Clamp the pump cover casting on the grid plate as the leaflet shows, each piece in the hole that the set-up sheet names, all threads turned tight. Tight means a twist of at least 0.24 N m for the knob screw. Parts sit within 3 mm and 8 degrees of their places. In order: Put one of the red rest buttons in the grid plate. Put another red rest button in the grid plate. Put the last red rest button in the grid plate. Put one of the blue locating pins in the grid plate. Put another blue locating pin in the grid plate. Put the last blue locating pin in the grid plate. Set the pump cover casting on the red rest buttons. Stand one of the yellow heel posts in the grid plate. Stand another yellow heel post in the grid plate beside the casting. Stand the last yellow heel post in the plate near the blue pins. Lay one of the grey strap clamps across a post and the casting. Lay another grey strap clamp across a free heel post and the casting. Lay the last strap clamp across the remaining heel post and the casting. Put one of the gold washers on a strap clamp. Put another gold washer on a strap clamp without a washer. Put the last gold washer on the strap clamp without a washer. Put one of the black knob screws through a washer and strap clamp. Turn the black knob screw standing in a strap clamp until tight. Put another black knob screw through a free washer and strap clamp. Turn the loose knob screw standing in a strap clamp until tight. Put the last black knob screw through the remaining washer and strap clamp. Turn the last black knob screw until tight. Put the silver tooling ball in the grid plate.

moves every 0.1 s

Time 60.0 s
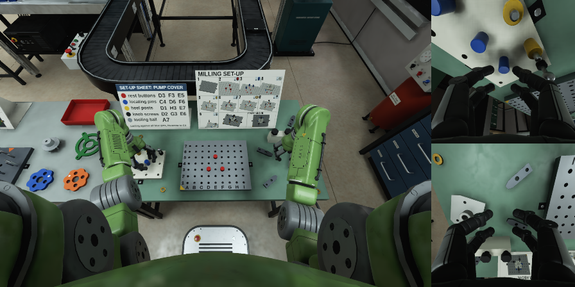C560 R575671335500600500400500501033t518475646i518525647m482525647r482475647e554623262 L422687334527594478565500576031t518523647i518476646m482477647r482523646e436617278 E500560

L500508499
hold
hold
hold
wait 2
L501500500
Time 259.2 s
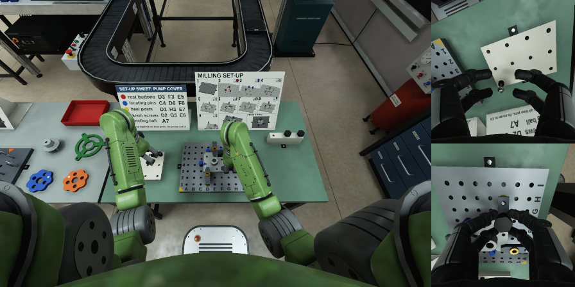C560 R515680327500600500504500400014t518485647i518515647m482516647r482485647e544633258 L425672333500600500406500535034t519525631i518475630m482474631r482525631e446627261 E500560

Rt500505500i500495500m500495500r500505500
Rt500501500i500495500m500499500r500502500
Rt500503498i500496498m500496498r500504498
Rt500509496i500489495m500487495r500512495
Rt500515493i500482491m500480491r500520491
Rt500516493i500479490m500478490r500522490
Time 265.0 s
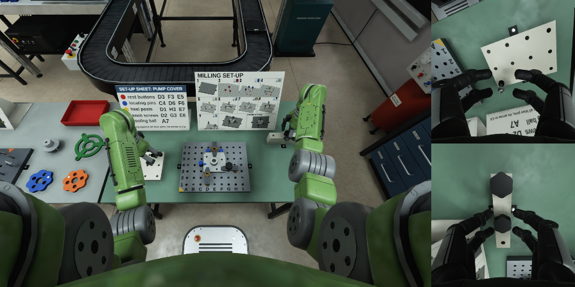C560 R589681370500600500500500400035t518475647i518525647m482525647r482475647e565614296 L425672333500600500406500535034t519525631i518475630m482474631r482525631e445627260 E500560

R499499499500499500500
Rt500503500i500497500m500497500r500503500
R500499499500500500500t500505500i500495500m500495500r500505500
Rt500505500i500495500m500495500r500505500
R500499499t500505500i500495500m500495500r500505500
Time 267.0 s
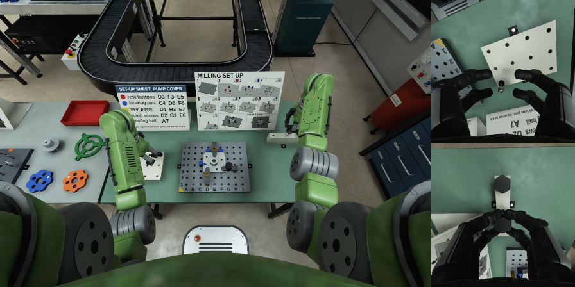C560 R589667370500600501501501400002t519491645i518510646m482512646r482486647e565611296 L425672333500600500406500535034t519525631i518475630m482474631r482525631e445627260 E500560

R492438498499494500500t499510495i500484492m500481491r500520491
R482442496499486500500i500483492m500480491
R463461491499472500500
R447482487499459500500
R438498486499452500500
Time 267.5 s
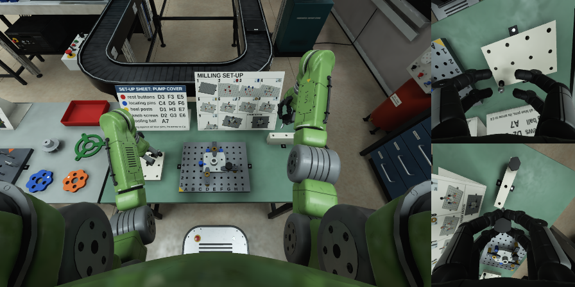C560 R572646366500600501547501412000t519493645i518508645m482512646r482486647e559601292 L425672333500600500406500535034t519525631i518475630m482474631r482525631e445627260 E500560

R436505486499450500500
R436509485499450501500
R436509485499449501500
R437510486499449501500
R438509486499450501500
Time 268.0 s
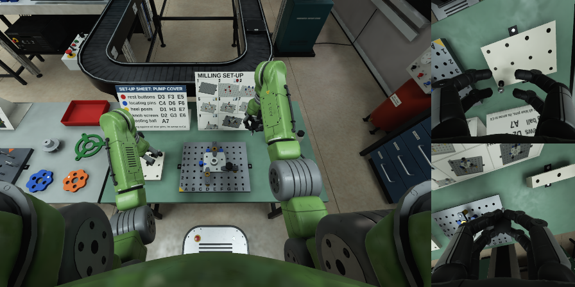C560 R541651360501600500597499476000t519493645i518508645m482512646r482486647e546602284 L425672333500600500406500535034t519525631i518475630m482474631r482525631e446627261 E500560

R438509485500451501500
R438508485500451501500
R438509485500451501500
R441508487500453501500
R452507488500461501500
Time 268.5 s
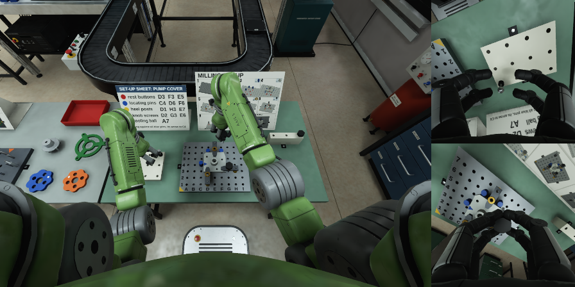C560 R506656353501600500574499567000t519493645i518508645m482512646r482486647e535601282 L425672333500600500406500535034t519525631i518475630m482474631r482525631e446627261 E500560

R466504492500472501500
R482502495500485501500
L501499499
hold
hold
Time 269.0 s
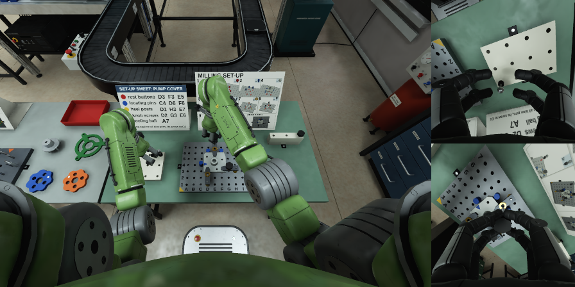C560 R499657351500600500560500580000t519493645i518508645m482512646r482486647e532601282 L425672333500600500406500535034t519525631i518475630m482474631r482525631e446627261 E500560

hold
hold
hold
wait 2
R501507499499500499500
R501515499498500499500
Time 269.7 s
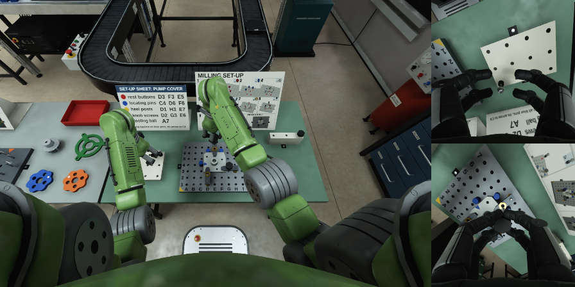C560 R499659351501600498560500580000t519493645i518508645m482512646r482486647e531601282 L425672333500600500406500535034t519525631i518475630m482474631r482525631e446627261 E500560

R500518499498500499500
R500516500
R500512499
R501508499500500500500
R501507498
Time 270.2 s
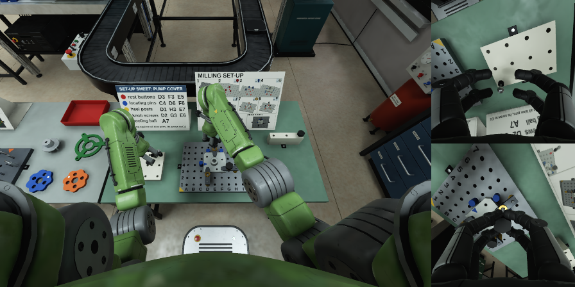C560 R499667351502600497560501580000t519493645i518508645m482512646r482486647e531604283 L425672333500600500406500535034t519525631i518475630m482474631r482525631e446627261 E500560

R501506499
R501503499
hold
hold
R501505499
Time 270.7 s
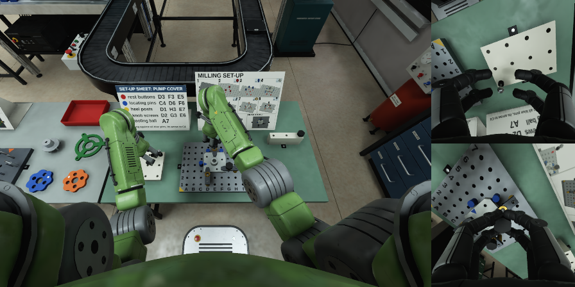C560 R499668351502600497560501580000t519493645i518508645m482512646r482486647e531605283 L425672333500600500406500535034t519525631i518475630m482474631r482525631e446627261 E500560

R501510499e500502501
R501513499e500502501
R501514499
R501514499
R500510499
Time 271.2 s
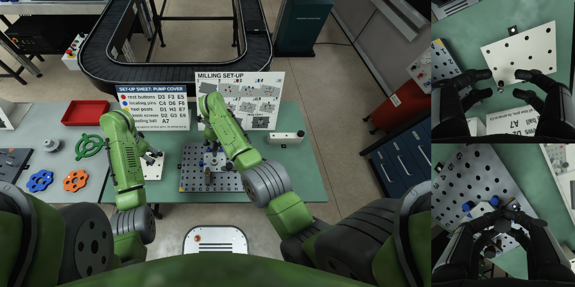C560 R499675352502600497560501580000t519493645i518508645m482512646r482486647e531607284 L425672333500600500406500535034t519525631i518475630m482474631r482525631e446627261 E500560

R500507498
R501505499
R501505499
R501504499
hold
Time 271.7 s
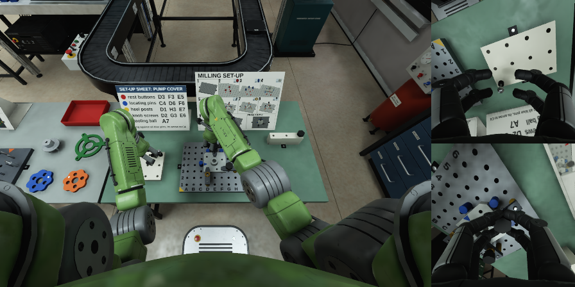C560 R499679352502600497560501580000t519493645i518508645m482512646r482486647e531609284 L425672333500600500406500535034t519525631i518475630m482474631r482525631e446627261 E500560

hold
R501500499500523500500t499509496i500484492m500479490r500522490
R501500499500547500500
R502501498500556500500
R502500498501557500500
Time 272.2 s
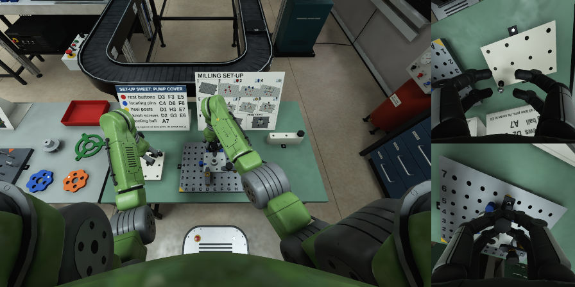C560 R499679351500600496596501528000t519493645i518508645m482512646r482486647e531611284 L425672333500600500406500535034t519525631i518475630m482474631r482525631e446627261 E500560

R501500498500557500500
R501501498500556500500
R501500498500556500500
R501500498500557500500
R501501498500557500500
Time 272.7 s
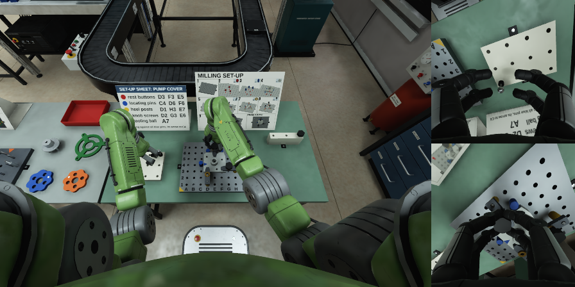C560 R499679351496600498572501431000t519493645i518508645m482512646r482486647e533616282 L425672333500600500406500535034t519525631i518475630m482474631r482525631e446627261 E500560

R500500498500557500500
R500500498500557500500
R500500498500557500500
R500500498500556499500
R500501498500556499500e499504499
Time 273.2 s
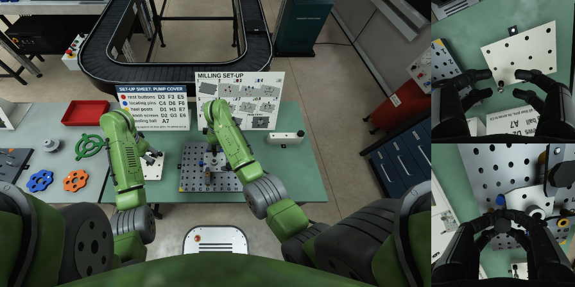C560 R499679351497600502476502403000t519493645i518508645m482512646r482486647e533621279 L425672333500600500406500535034t519525631i518475630m482474631r482525631e446627261 E500560

R500501499500557500500
R500500499500557500500
R500500499500557500500
R500500499500557500500
R500500499500556500500
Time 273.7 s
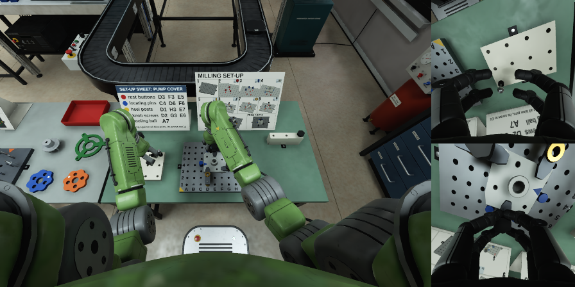C560 R499679351501600504404502472000t519493645i518508645m482512646r482486647e533624279 L425672333500600500406500535034t519525631i518475630m482474631r482525631e446627261 E500560

R500500499500556500500
R500500500500557500500
R500500500500557501500
R501500500500556501500
R501500500500557500500
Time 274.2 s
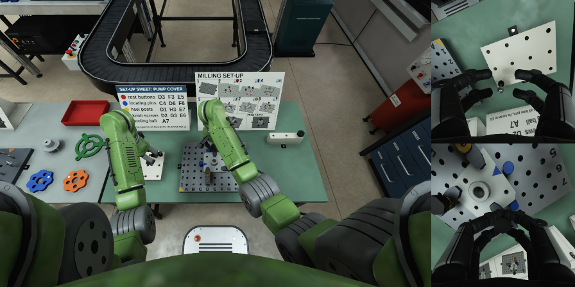C560 R499679351503600502421501561000t519493645i518508645m482512646r482486647e531626281 L425672333500600500406500535034t519525631i518475630m482474631r482525631e446627261 E500560

R501500500500557500500
R501500500500557500500
R501500500500557500500
R501500499500553500500
R501500499500533501500
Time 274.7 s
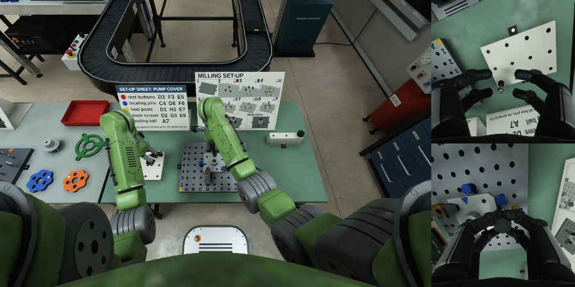C560 R499679351503600498518502598000t519493645i518508645m482512646r482486647e530627284 L425672333500600500406500535034t519525631i518475630m482474631r482525631e446627261 E500560

R501500499500512501500
R501500498501502500500
hold
hold
R502500498501500502500
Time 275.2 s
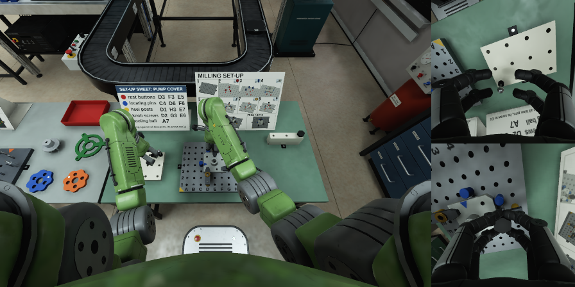C560 R499679351503600498522501597000t520493645i518508645m482512646r482486647e530628283 L425672333500600500406500535034t519525631i518475630m482474631r482525631e446627261 E500560

R502500497502501504500t499504497i500490495m500486493r500515493
Rt499494501i500502500m500498498r500503498
R502500498500499501500t499488502i500511501m500507500r500494500
R502500498500495500500t499487503i500512502m500508501r500493501
R502500498500489500500t499488502i500512502m500508501r500493501
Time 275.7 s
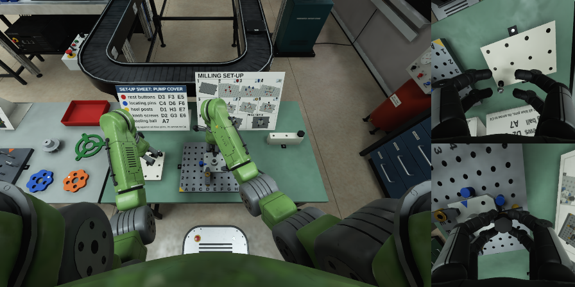C560 R499679351500600500518500598020t519481647i518518646m482518646r482482646e532629282 L425672333500600500406500535034t519525631i518475630m482474631r482525631e446627261 E500560

R501500499500471501500t500495500i500508501
R501499500500452501500t500499500i500502500m500501500r500499500
R501499500501443500500t500502500i500499500
R500499500501442500500
R500500499500442500500i500498500
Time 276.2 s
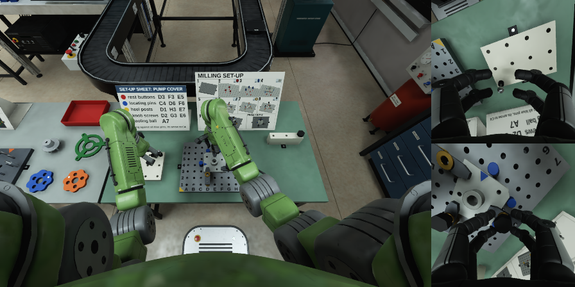C560 R499679351500600500434500575025t519480647i518521647m482521647r482479647e532628282 L425672333500600500406500535034t519525631i518475630m482474631r482525631e446627261 E500560

R500499499500442500500
R501499499500442500500
R501499499500442500500
R501499499500442500500
R501499499500441500500
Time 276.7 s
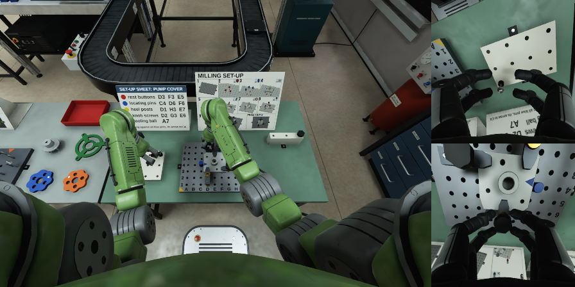C560 R499679351500600500402500478024t518480647i518520647m482520647r482479647e532625282 L425672333500600500406500535034t519525631i518475630m482474631r482525631e446627261 E500560

R501500499500442500500
R501500499500442500500
R501499499500442500500
R500499499500442500500
R500499499500442500500
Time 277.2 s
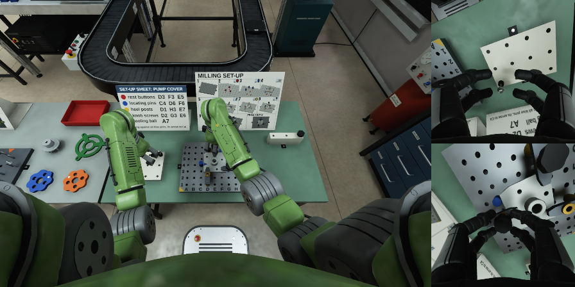C560 R499680351500600500473500404024t518480647i518520647m482520647r482479647e532622282 L425672333500600500406500535034t519525631i518475630m482474631r482525631e446627261 E500560

R501499499500442500500
R501499499500442500500
R501500499500442500500
R501500499500442501500
R501499498500442501500
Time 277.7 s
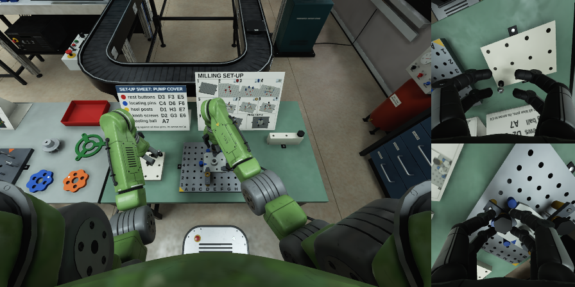C560 R499680351500600499572500430024t518480647i518520647m482520647r482479647e532619282 L425672333500600500406500535034t519525631i518475630m482474631r482525631e446627261 E500560

R501499499501442500500
R501499499500442500500
R501499499500442500500
R500499499500442501500
R500500499500442501500
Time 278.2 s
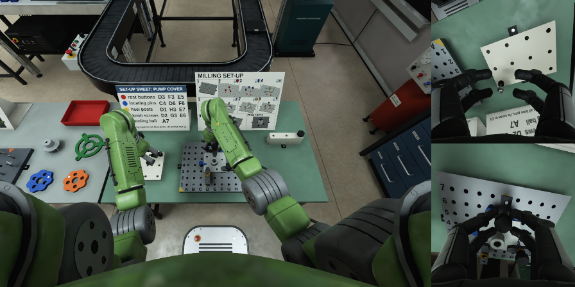C560 R499679351500600500598500519024t518480647i518520647m482520647r482479647e532616281 L425672333500600500406500535034t519525631i518475630m482474631r482525631e446627261 E500560

R501499499500442500500
R501499499500442500500
R501499499500446500500
R501500499500466500500
hold
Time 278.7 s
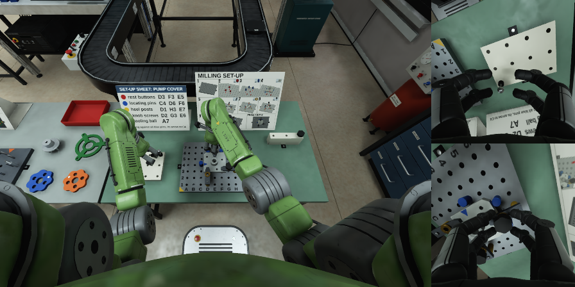C560 R499680351500600500542500591024t518480647i518520647m482520647r482479647e532613281 L425672333500600500406500535034t519525631i518475630m482474631r482525631e446627261 E500560

R501499499500498500500
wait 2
Rt500503500i500497500m500497500r500503500
Rt500506500i500495500m500495500r500505500
Ri500495500m500495500r500505500
Rt500506500i500494500m500495500r500505500
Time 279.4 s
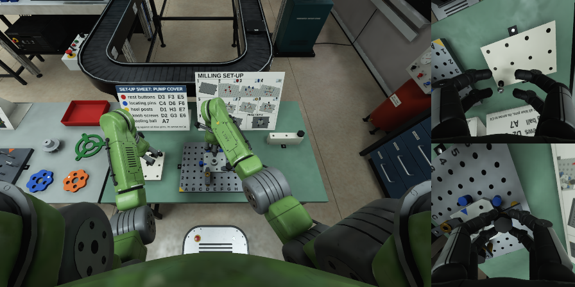C560 R499679351500600500541500591015t519485647i518516647m482517647r482483647e532613281 L425672333500600500406500535034t519525631i518475630m482474631r482525631e446627261 E500560

Rt500501500i500494500m500495500r500505500
Ri500494500m500495500r500505500
Ri500500499m500500499r500506499
Rt500507498i500494498m500494498r500506498
Rt500513495i500486494m500487494r500513494
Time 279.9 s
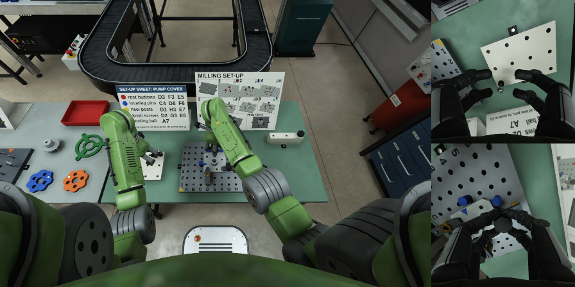C560 R499679351500600500541500591011t519487647i518514647m482514647r482488647e532613281 L425672333500600500406500535034t519525631i518475630m482474631r482525631e446627261 E500560

Rt500517492i500478489m500479490r500520490
R501499499500504500500i500477489m500479490r500521490
R501499499500524500500
R501498499501546500500i500479490
R500498499501556500500i500480490
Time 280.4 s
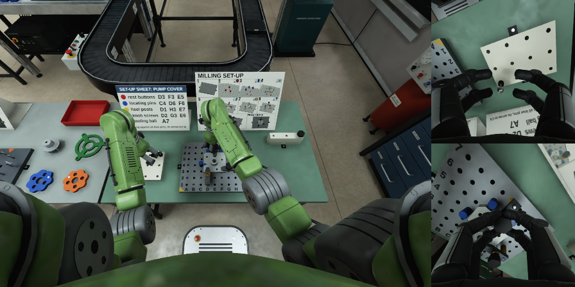C560 R499680351501600500577500564004t520490645i518511646m482510645r482489646e532614281 L425672333500600500406500535034t519525631i518475630m482474631r482525631e446627261 E500560

R500499499500559500500
R501498499500559500500
R501498499501559500500
R500498499501559500500
R500498499501559500500
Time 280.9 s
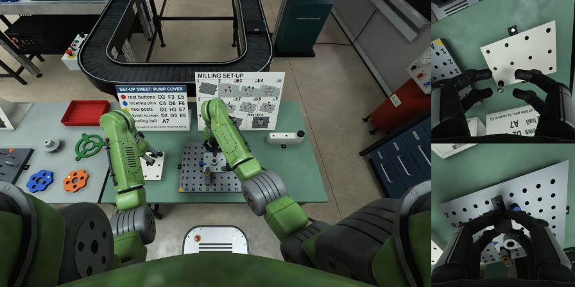C560 R499680351500600500596500472004t520491645i518511646m482510645r482490646e532619281 L425672333500600500406500535034t519525631i518475630m482474631r482525631e446627261 E500560

R501498499500559500500
R501498499500559500500
R501499499500559500500
R501499499500559500500
R501498499500559500500
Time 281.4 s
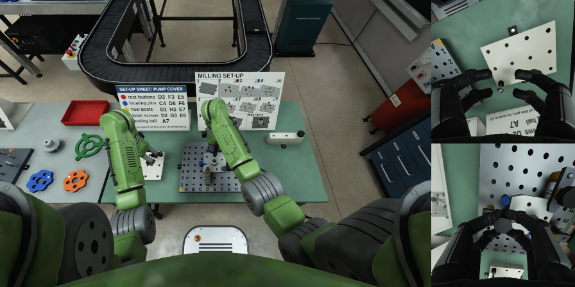C560 R499680351500600500509500400004t520490645i518510646m482510645r482490646e532622281 L425672333500600500406500535034t519525631i518475630m482474631r482525631e446627261 E500560

R501498499500559499500
R501498499500559499500
R501498499500558500500
R501498499500559500500
R501498499500559500500
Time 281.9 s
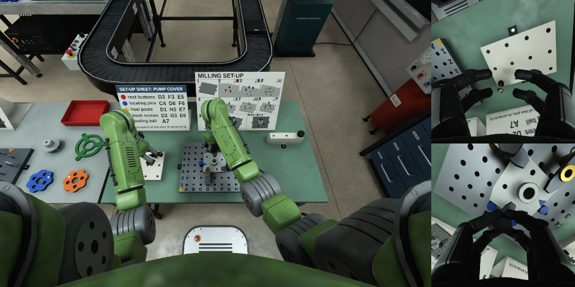C560 R499680351500600500416500446004t520490645i518511646m482510645r482490646e532626281 L425672333500600500406500535034t519525631i518475630m482474631r482525631e446627260 E500560

R501498499500559500500
R501498499500559500500
R501498499500559500500
R501498499500559500500
R501498499500559500500
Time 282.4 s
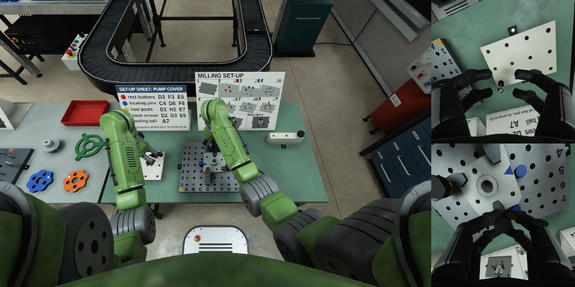C560 R499680351500600500413500549004t520490645i518511646m482510645r482490646e532628282 L425672333500600500406500535034t519525631i518475630m482474631r482525631e446627260 E500560

R501498499500559500500
R501498499500559500500
R501498498500559500500
R501498498500559501500
R501498499500555501500
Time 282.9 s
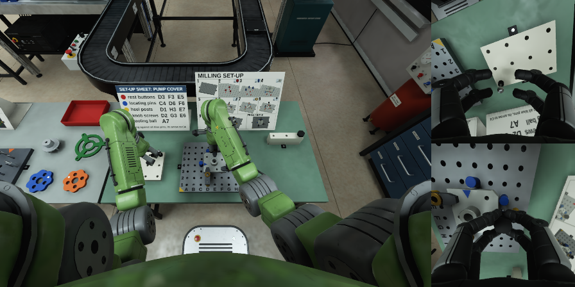C560 R499680351500600500502500600004t520490645i518511646m482510645r482490646e532630282 L425672333500600500406500535034t519525631i518475630m482474631r482525631e446627260 E500560

R501498499500535500500
hold
hold
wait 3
R501497498
hold
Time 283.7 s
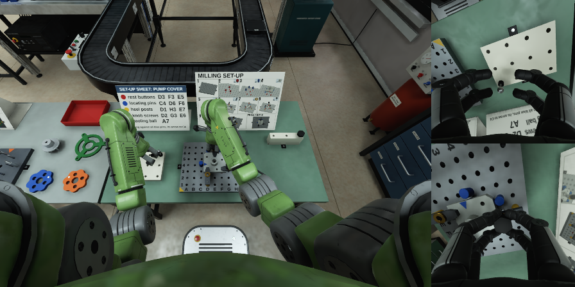C560 R499680351500600500522500597004t520491645i518511646m482510645r482490646e532631282 L425672333500600500406500535034t519525631i518475630m482474631r482525631e446627260 E500560

hold
hold
R501497499501501500500t499512495r500518491
Rt499507497i500487494m500488495r500512494
R501497499500501500500t499497499i500500498m500500499r500500498
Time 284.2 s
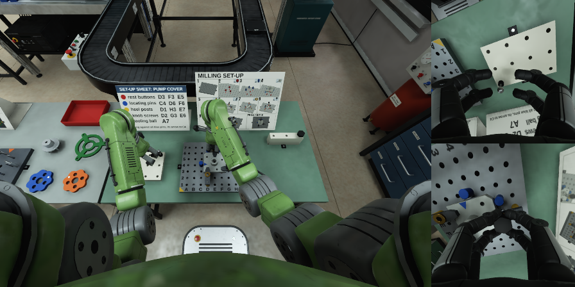C560 R499680351500600500523500597005t520490646i518511646m482511645r482489646e532631282 L425672333500600500406500535034t519525631i518475630m482474631r482525631e446627260 E500560

R501497499500500500500t499491501i500508500m500509501r500492500
R501497498500496500500t499490501i500510501m500510501r500491501
R500497498500488501500t499491501i500510501m500510501r500491501
R501500498500470500500t499495501i500505501
R501500499500453500500t500499500i500501500m500501500r500498500
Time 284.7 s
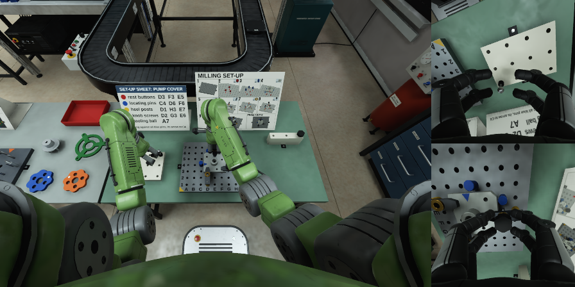C560 R499679351500600500492500600027t518478647i518521647m482521646r482479646e532630282 L425672333500600500406500535034t519525631i518475630m482474631r482525631e446627261 E500560

R501500499500444500500t500501500r500501500
R501500499500443500500
R501500499500442500500r500501500
R500499499500442500500
R501499499500442500500
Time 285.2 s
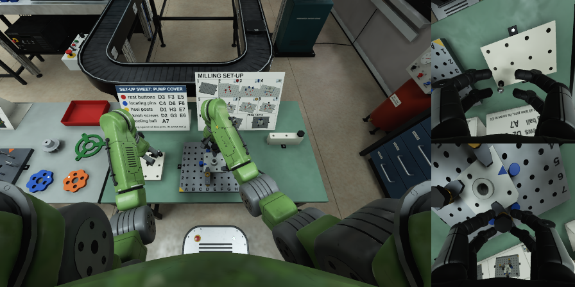C560 R499679351500600500409500542025t518480646i518521647m482520646r482480646e532629282 L425672333500600500406500535034t519525631i518475630m482474631r482525631e446627261 E500560

R501499499500443500500
R501500499500442500500
R501500499500442500500
R501499499500442500500
R501499499500442500500
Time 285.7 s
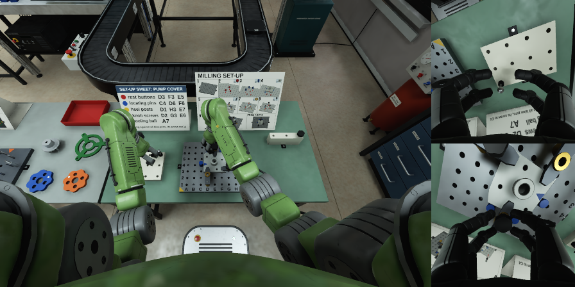C560 R499679351500600500419500441025t518480646i518521647m482520646r482480646e532627282 L425672333500600500406500535034t519525631i518475630m482474631r482525631e446627261 E500560

R500499499500442500500
R500499499500443500500
R501499499500443500500
R501500499500442500500
R501500499500442500500
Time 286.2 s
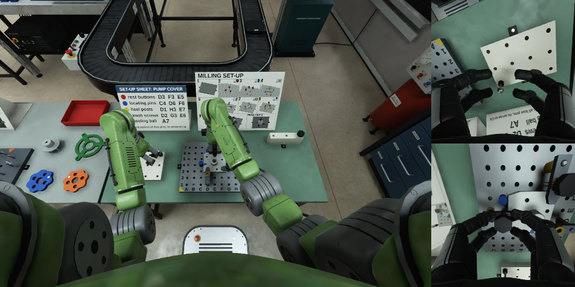C560 R499680351500600499513499401025t518480646i518521647m482520646r482480646e532624282 L425672333500600500406500535034t519525631i518475630m482474631r482525631e446627261 E500560

R501499499500443500500
R501499498500443500500
R501499498500442501500
R500499499500442501500
R500499500500442500500
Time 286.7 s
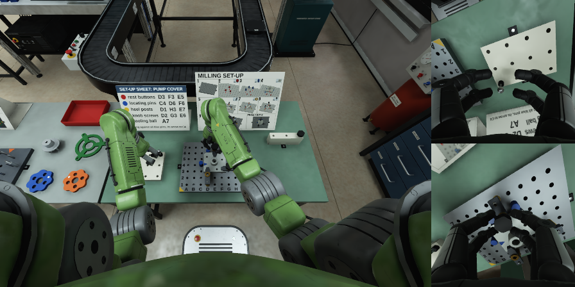C560 R499679351500600500593500463025t518480646i518521647m482520646r482480646e532621281 L425672333500600500406500535034t519525631i518475630m482474631r482525631e446627261 E500560

R501500499500442500500
R501499499500442501500
R501499499500443501500
R501499499501443500500
R501499498500442500500
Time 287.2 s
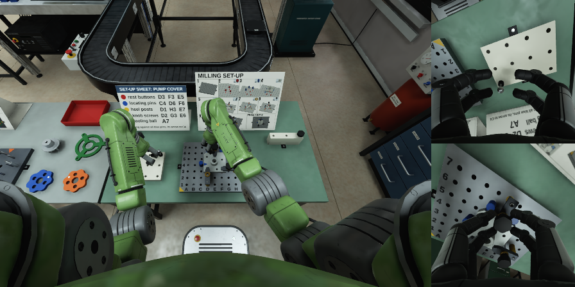C560 R499680351500600500577500564025t518480646i518521647m482520646r482480646e532618281 L425672333500600500406500535034t519525631i518475630m482474631r482525631e446627261 E500560

R501499499500446500500
R501499499500466501500
R501500499500487500500
hold
hold
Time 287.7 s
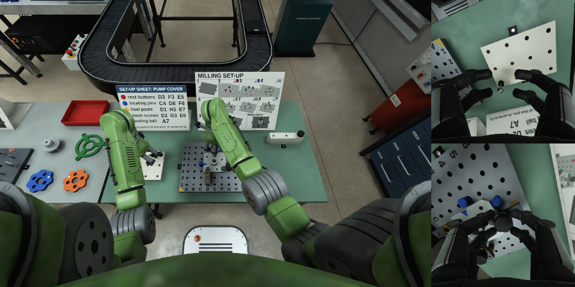C560 R499679351500600500545500589025t518480646i518521647m482520646r482480646e532616281 L425672333500600500406500535034t519525631i518475630m482474631r482525631e446627261 E500560

hold
hold
hold
R500500499
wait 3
Rt500505500i500495500m500496500r500505500
hold
Ri500495500m500496500
